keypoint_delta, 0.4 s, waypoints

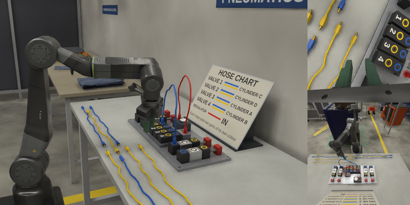R -12 434 1079, -4 92 38, 56 -30 78, 24. Base. Camera 551, 0 30 95, 100 -2 0

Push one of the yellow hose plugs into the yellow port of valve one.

R513548485442466548465480529 B500500500
